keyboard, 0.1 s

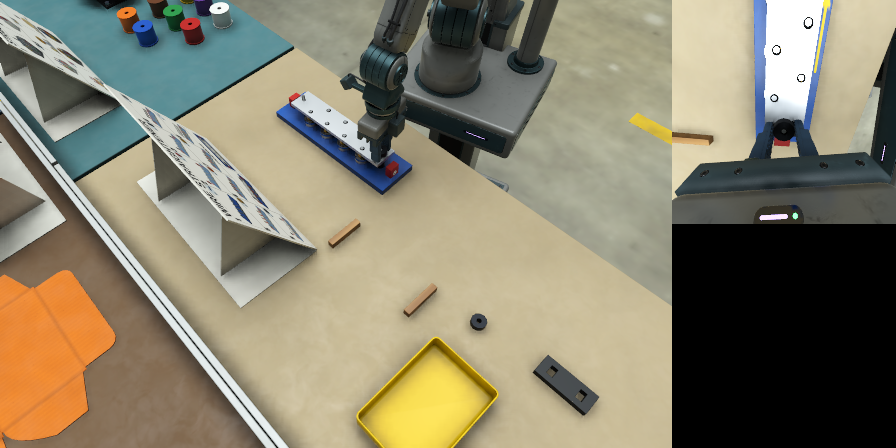R 62 817 727, 1 100 0, 59 -1 81, 29. Base. Camera 883, -4 83 55, 100 4 0

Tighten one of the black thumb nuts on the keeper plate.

> a1 x29
